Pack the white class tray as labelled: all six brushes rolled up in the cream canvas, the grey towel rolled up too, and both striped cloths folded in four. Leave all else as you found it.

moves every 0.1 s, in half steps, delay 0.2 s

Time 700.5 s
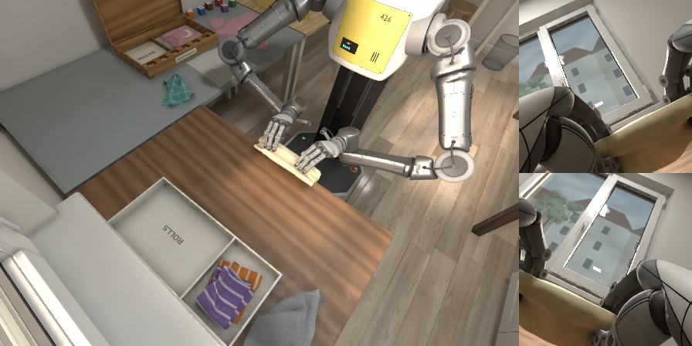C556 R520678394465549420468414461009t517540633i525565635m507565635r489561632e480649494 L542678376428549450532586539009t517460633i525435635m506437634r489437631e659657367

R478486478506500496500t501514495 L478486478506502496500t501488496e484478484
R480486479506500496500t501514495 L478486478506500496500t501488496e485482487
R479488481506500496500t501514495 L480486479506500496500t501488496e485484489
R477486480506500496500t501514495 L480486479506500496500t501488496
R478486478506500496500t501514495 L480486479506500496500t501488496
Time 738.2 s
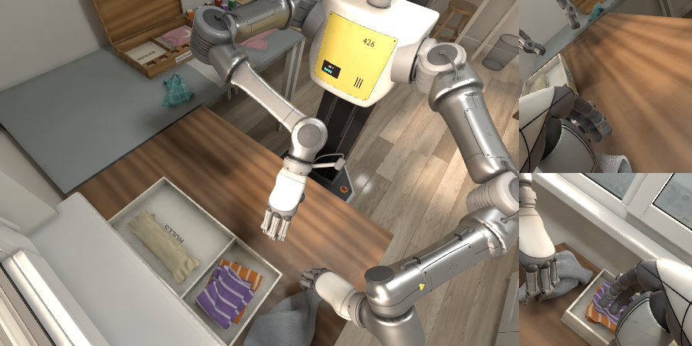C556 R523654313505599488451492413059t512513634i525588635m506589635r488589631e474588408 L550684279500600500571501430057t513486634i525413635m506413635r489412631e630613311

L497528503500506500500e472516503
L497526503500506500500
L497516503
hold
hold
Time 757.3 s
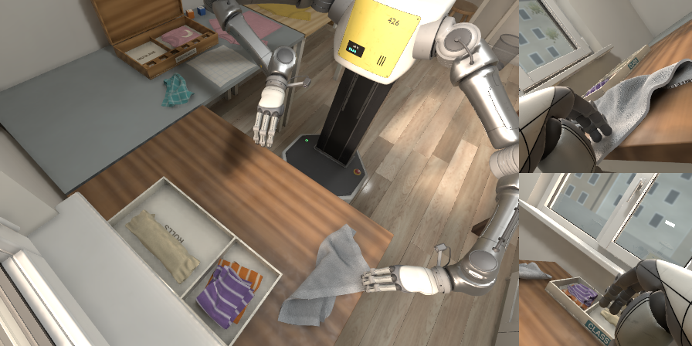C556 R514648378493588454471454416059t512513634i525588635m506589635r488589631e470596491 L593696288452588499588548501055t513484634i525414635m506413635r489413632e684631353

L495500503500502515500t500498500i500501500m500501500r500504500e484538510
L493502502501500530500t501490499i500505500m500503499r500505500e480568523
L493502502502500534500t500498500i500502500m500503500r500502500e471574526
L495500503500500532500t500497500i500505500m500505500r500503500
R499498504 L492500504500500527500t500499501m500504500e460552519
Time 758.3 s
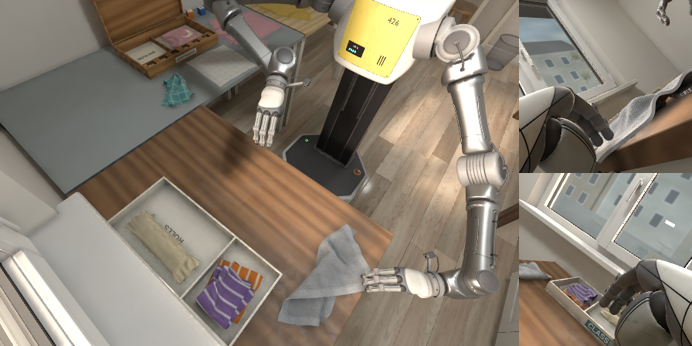C556 R514648378493588454471454416059t512513634i525588635m506589635r488589631e470596491 L589696288422563500563578500033t515472633i525424635m506421635r489423632e673652360

L499494504500500500500i500504500m500505500
L499490502499500496500t500495499i500504499m500503499r500504500
L499488502499500491500t501486497i499508498m500504499r500505500
L499488504500500487500t501484496i499509498m500504499
L499486504500500485500t502479493i499511497m500506498r500503500
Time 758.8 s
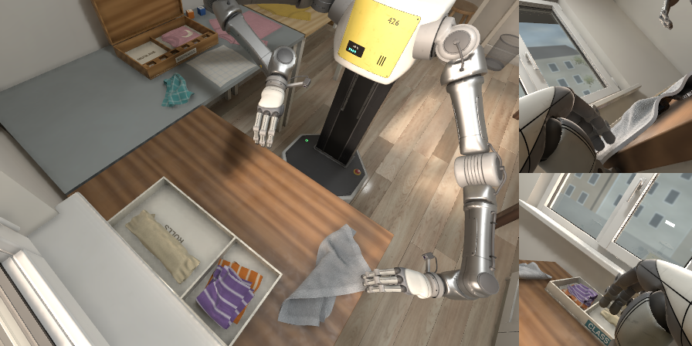C556 R514648378493588454471454416059t512513634i525588635m506589635r488589631e470596491 L589695288423563500563577500024t515469633i524430635m506427635r489429632e673651359

L496484505500500487500t502479493i499510497m500506498r500503500
L496486505499500489500t501487496i500504499m500503499
L494488506501500492500t499495499i501499501m500501501r500503500
L494488506499500496500t499501501i501496502m500499502r500503500
L494492506499500496500t499502501i501496502r500503500
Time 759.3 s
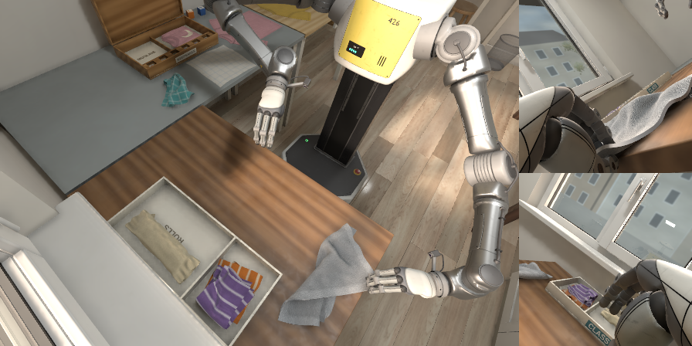C556 R514648378493588454471454416059t512513634i525588635m506589635r488589631e470596491 L590693287431572500572569500006t517459632i524440632m506434633r489434632e678648359

Lt499499500i500498501r500503500
L496496505501500498500t500498500m500501500
Lt500496500i500501500
L496496505t500495499i500502500m500502500
L494496504500500500500t500493498i500503499m500502499r500501500
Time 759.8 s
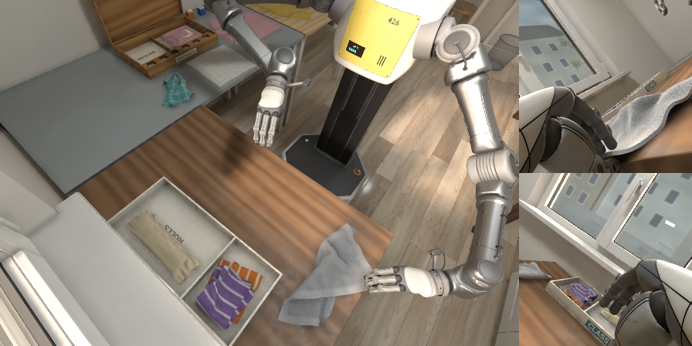C556 R514648378493588454471454416059t512513634i525588635m506589635r488589631e470596491 L589692287433574499574567500011t517462633i524437634m506434635r489438632e679646358

Lt500492497i500503499m500502499
L494496506500500500500t500494499i500501500m500501500r500501500
Lt500497500i500499501
hold
Lt500495499i500501500m500501500r500502500
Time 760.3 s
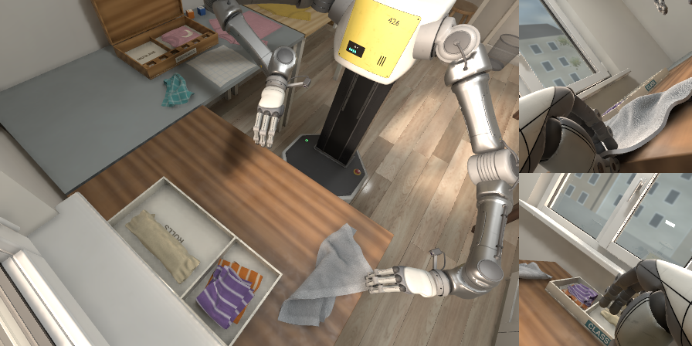C556 R514648378493588454471454416059t512513634i525588635m506589635r488589631e470596491 L589692287433574499574567500008t517461634i524439634m506436634r489439632e679646358

L496500505t500495499
hold
Lt500495499m500501500
Lt500495499
Li500501500r500501500
hold
Lt500495498m500501500
Lt500494498i500501500
Lt500494498
Lt500495499
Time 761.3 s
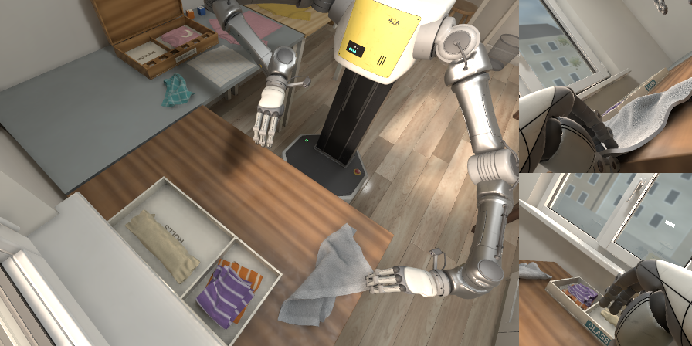C556 R514648378493588454471454416059t512513634i525588635m506589635r488589631e470596491 L589692287433574499574567500005t517461634i524441634m506438634r489442632e679646358

Lt500495499
Lt500495499r500501500
Lt500494499
L494496506500500500500t500494498
L491488508501500498500t500494498i500501500m500501500
L489476509501498496500t500494498
L488466511500498494500t501493498
L488462511500498494500t501491498
L491464510500498494500t500493498r500501500
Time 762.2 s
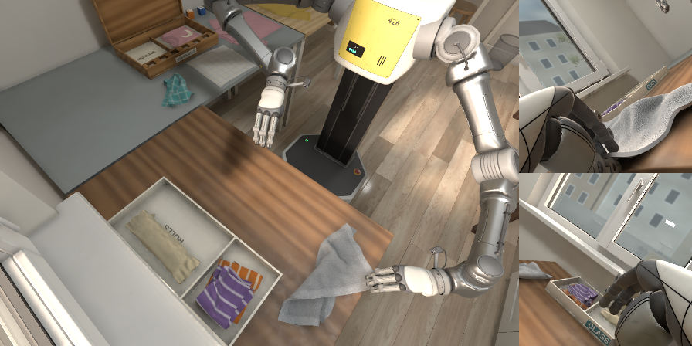C556 R514648378493588454471454416059t512513634i525588635m506589635r488589631e470596491 L588688288436577499577564501004t517460634i524442634m506439634r489443632e682644358

L493466508500498494500t500494498i499502499m500501500
L491466508500498494500t500493498i499503499
L491464508500496494500t500492498i499504499
L491462510500496494500t500491497i499505498m500502499
L491460510500498494500t501490497i499506498
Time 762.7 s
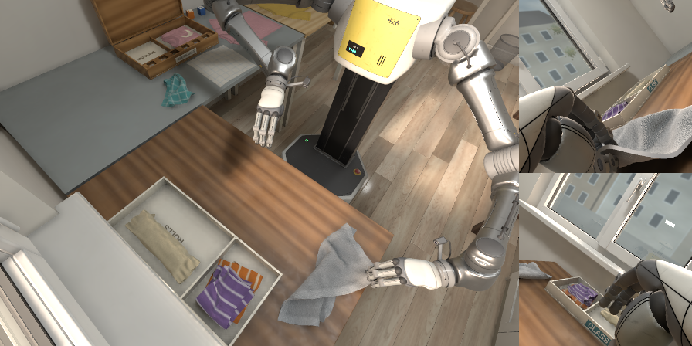C556 R514648378493588454471454416059t512513634i525588635m506589635r488589631e470596491 L585680289441581498581559503001t517457633i524440635m506439635r489443632e687637356

L488462511500498494500t501490496m500503499r500501500e504462489
L487462513500498494500t501490496
L487460513500496494500t501490496i499507498
L487460513500496494500t501490496
L485460514500496494500t501490497
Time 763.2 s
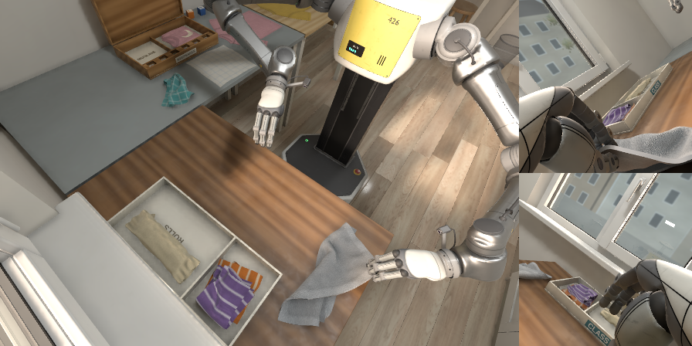C556 R514648378493588454471454416059t512513634i525588635m506589635r488589631e470596491 L583670292446584496584554506000t517457633i524441635m506441634r489444632e691626354

L485458514501496492500t501489497
L485458514501496492500t501489497
L482458515500496494500t501489496r500501500
L482458517500496494500t501489496i499508497m500503499
L482456517501496492500t501489496e492452491
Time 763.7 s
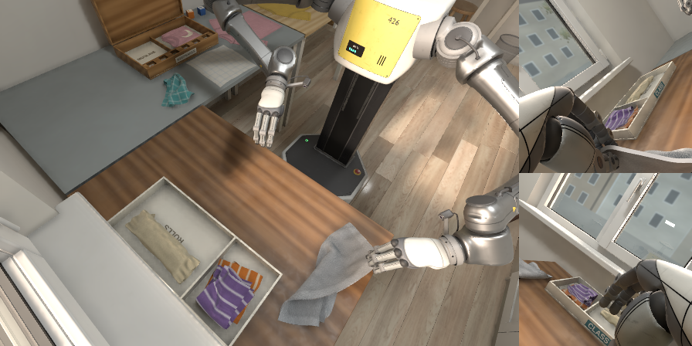C556 R514648378493588454471454416059t512513634i525588635m506589635r488589631e470596491 L579660295452588495587548509000t517457634i524441635m506441634r489445632e692615352

L482454517501496492500t501489496e487450489
L482456515500496494500t501489496e488454492
L489472513t501489496e489474494
L496488507501498498500t501489496e494498498
Lt501489496e496508499
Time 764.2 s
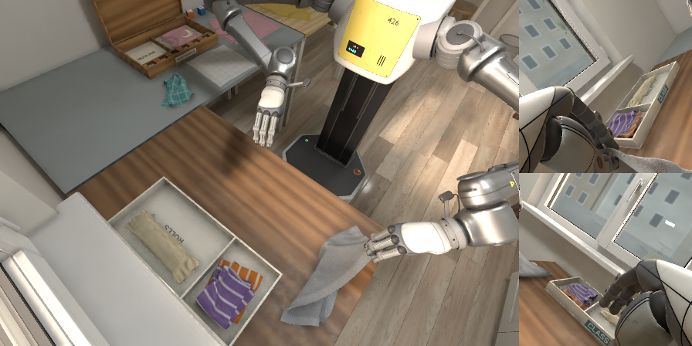C556 R514648378493588454471454416059t512513634i525588635m506589635r488589631e470596491 L574650298458590494590543513000t517457634i524441635m506441634r489445632e691602351

Lt501489496
Lt501489496
Lt501489496
Lt501489496
Lt501489496
